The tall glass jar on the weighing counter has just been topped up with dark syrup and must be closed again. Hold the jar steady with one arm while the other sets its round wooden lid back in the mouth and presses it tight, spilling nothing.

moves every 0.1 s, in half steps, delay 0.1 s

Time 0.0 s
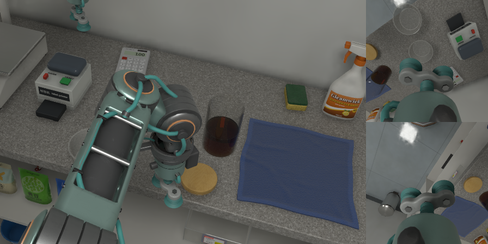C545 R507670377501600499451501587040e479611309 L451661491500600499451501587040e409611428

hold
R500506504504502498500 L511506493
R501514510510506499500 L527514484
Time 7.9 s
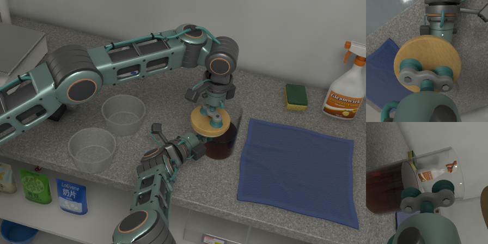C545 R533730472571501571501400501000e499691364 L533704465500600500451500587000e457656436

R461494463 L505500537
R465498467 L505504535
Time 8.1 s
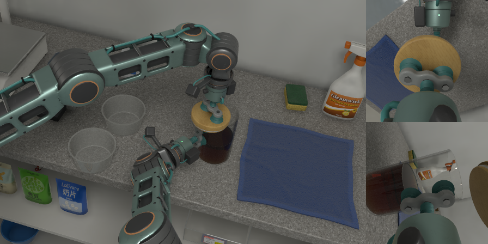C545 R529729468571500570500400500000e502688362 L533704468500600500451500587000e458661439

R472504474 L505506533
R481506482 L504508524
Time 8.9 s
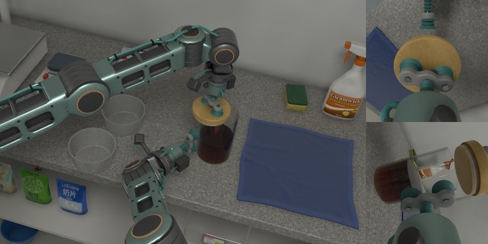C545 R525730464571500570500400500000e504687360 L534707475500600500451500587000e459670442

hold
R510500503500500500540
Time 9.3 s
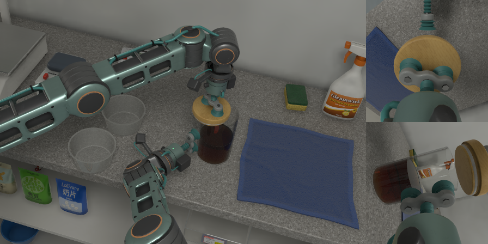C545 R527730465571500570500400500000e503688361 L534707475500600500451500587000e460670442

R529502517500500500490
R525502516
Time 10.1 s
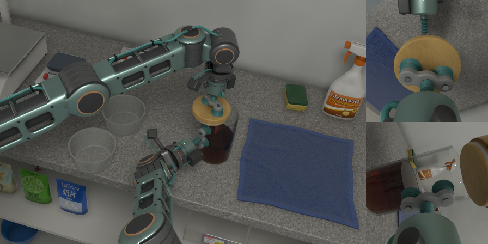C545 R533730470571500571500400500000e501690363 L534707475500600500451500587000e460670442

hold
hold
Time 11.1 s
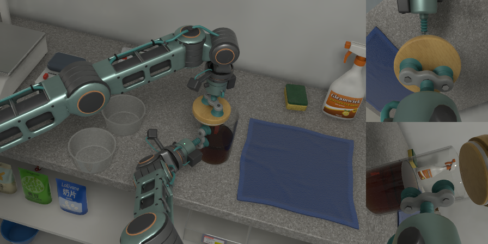C545 R532730468571501570501400500000e502689362 L534707475500600500451500587000e459670442

R479494482
R479494482 L500498498
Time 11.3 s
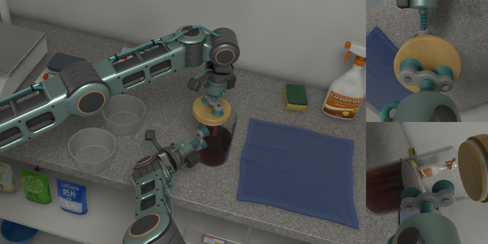C545 R530730467571501570501400501000e503688361 L534707475500600500451500587000e459670442

R479496482 L500498496
R481496484 L501500494
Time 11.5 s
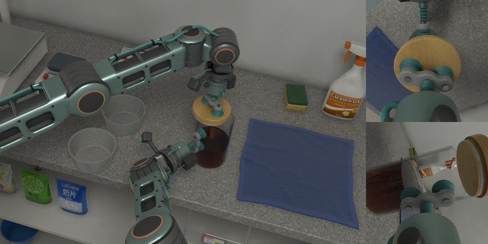C545 R528730465571501570501400501000e504687360 L535707475500600500451500587000e460670442

R487496487 L501498492
R491498491
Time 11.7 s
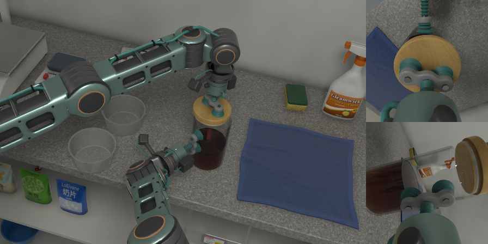C545 R527730463571501570501400501000e505687359 L535707474500600500451500587000e460670442

R493500493 L500498496
R496500498500500498500
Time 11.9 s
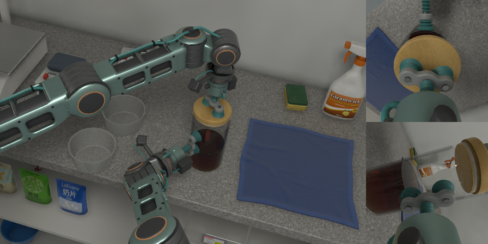C545 R526730462571500570501400500000e505687359 L535707474500600500451500587000e460670442

L500500498
R500500502
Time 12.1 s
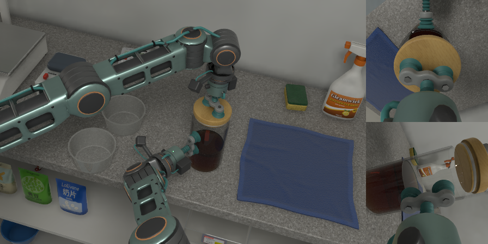C545 R526730462571501570501400500000e505687359 L535707474500600500451500587000e460670441

hold
hold
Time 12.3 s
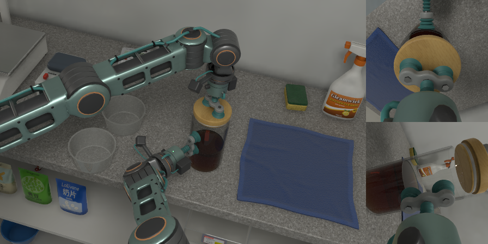C545 R526730462571500570501400500000e505687359 L535707473500600500451500587000e460670441

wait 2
L498502498
R500500500 L498506496
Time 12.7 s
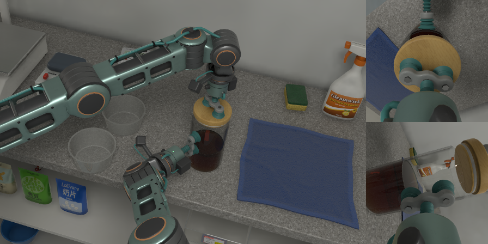C545 R526730462571500570501400500000e505687359 L535707473500600500451500587000e460670441

L498510496
L498516498
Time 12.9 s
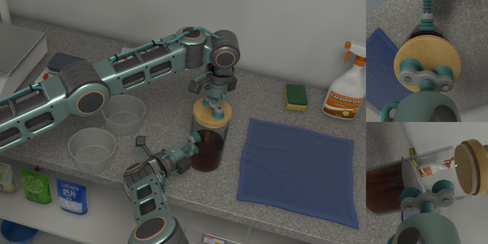C545 R526730462571500570501400500000e505687359 L535708473500600500451500587000e459668441

L500518500
L500516500
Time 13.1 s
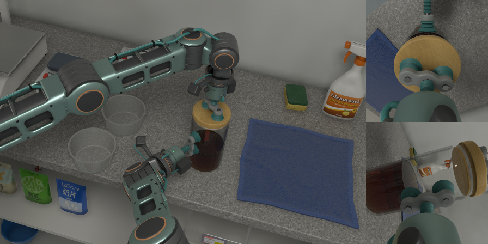C545 R526730462571500570501400500000e505687359 L535710473500600500451500587000e459668441

L500516500
L500514500500500500530
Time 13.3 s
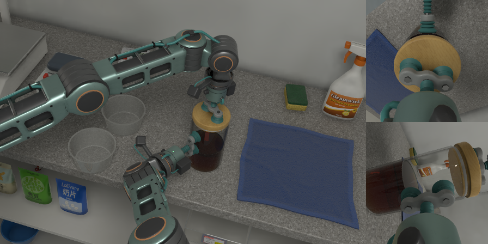C545 R526730462571500570500400500000e505687359 L535711473500600500451500587000e459668441

L500514500e502508504
L500516500
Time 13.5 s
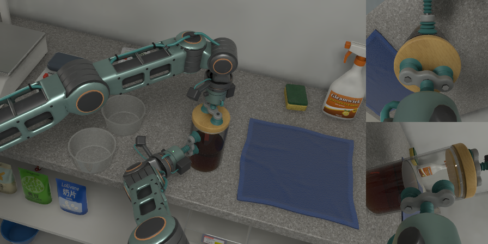C545 R526730462571500570500400500000e505687359 L535712473500600500451500587000e459668442

L500524502
L500526500
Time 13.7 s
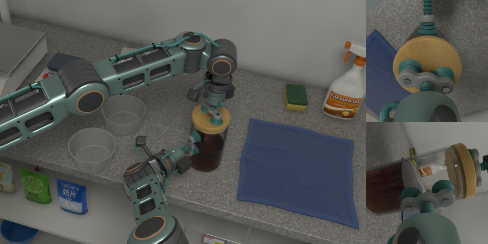C545 R526730462571500570500400500000e505687359 L535714473500600500451500587040e459669442

L500528500
L500532502
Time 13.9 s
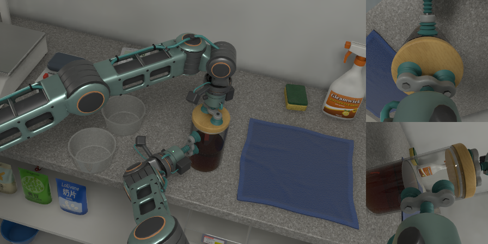C545 R526730462571500570500400500000e505687359 L535715472500600501451500587040e459669442

L502532502
hold
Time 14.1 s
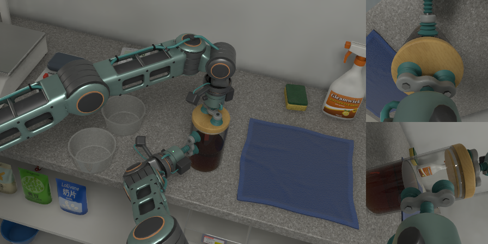C545 R526730462571500570500400500000e505687359 L535715472501600501451500587040e460669442

hold
R500500500500500498530 L500516502
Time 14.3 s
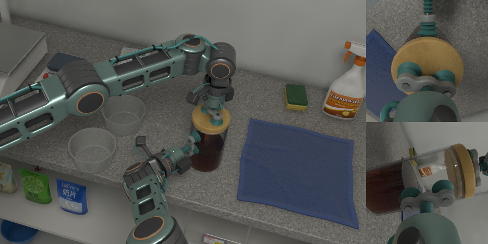C545 R526730462571500570500400500000e505687359 L535715473501600501451500587040e460669442

L500498502
L498478502
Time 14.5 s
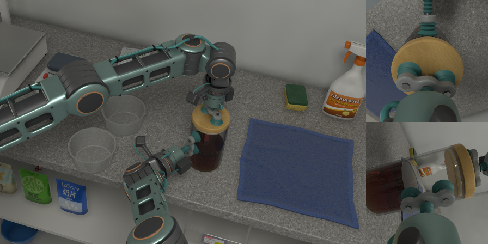C545 R526730462571500570500400500000e505687359 L534715472500600500451500587040e459669442

L494456503
R498498498 L481446506
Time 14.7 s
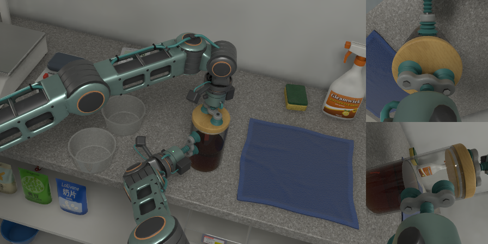C545 R526730462571500570500400500040e505687359 L534712473500600500451500587040e459667442

R493498493500500500500 L469440507e477448506
R481500482 L459446511e471440508
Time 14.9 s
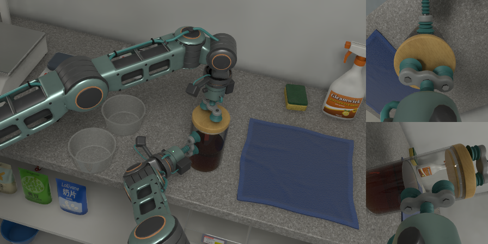C545 R526730462571500570500400500040e505686359 L532706474500600500451500587040e457662442

R467500469 L453454514
R452496456 L446462515
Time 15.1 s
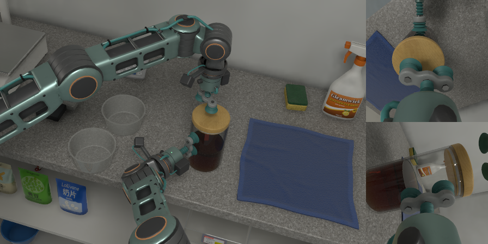C545 R523730460571500570500400500040e507685357 L528701475500600500451500587040e453655443

R442492447 L442468517
R442490447 L444476515
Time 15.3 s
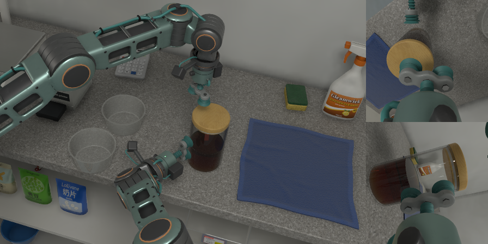C545 R518730454571500570500400500040e509685355 L522697476500600500451500587040e449648442

R452488454 L453484512
R465490467 L465490509
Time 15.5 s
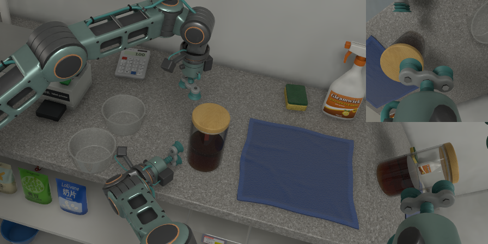C545 R512728449571500570500400500040e511685352 L516695477500600500451500587040e446643441

R478494478 L475494508
R491496489 L488496505
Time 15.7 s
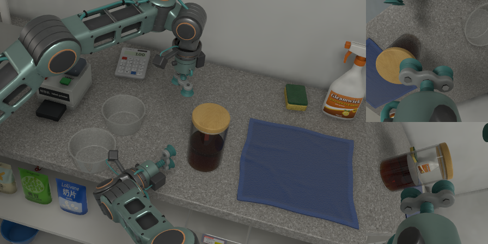C545 R509727445571500570500400500040e513685351 L513694478500600500451500587040e445640440

hold
hold
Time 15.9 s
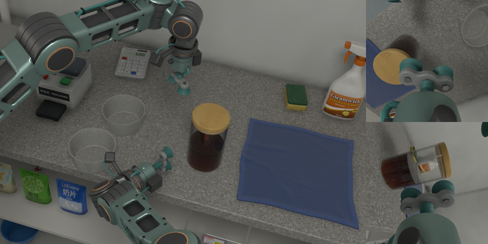C545 R508727445571500570500400500040e513685351 L512694479500600500451500587040e445640440

hold
hold
hold
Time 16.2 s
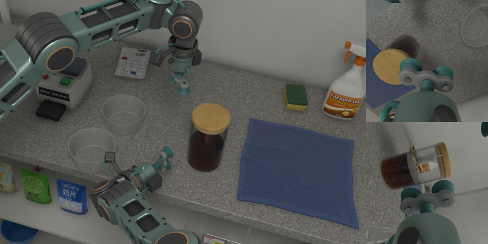C545 R508727445571500570500400500040e513685351 L512694479500600500451500587040e445640440

L498500500
hold
hold
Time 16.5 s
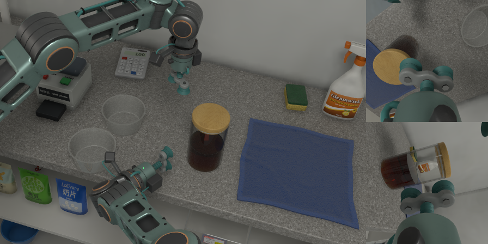C545 R508727445571500570500400500040e513685351 L512694479500600500451500587040e445640440

hold
hold
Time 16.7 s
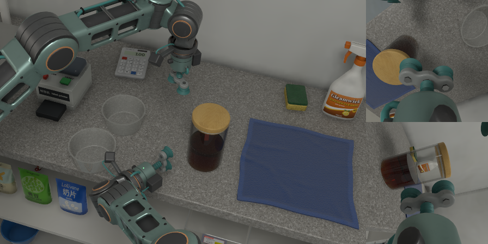C545 R508727445571500570500400500040e513685351 L511694479500600500451500587040e445640440

hold
hold
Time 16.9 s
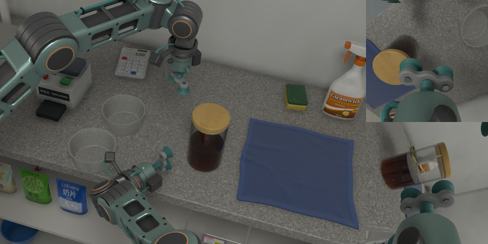C545 R508727445571500570500400500040e513685351 L512694479500600500451500587040e445640440

hold
hold
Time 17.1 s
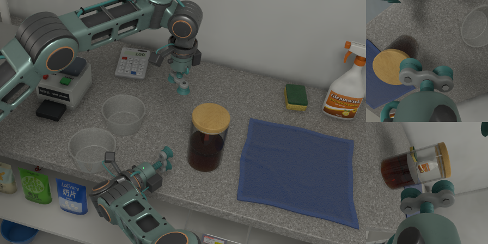C545 R508727445571500570500400500040e513685351 L512694479500600500451500587040e445640440

hold
hold
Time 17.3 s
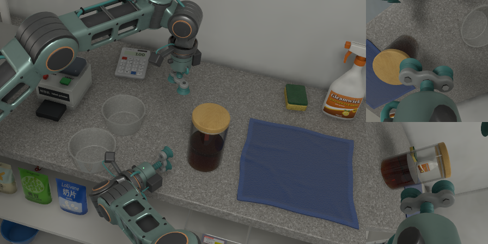C545 R508727445571500570500400500040e513685351 L512694479500600500451500587040e445640440

done
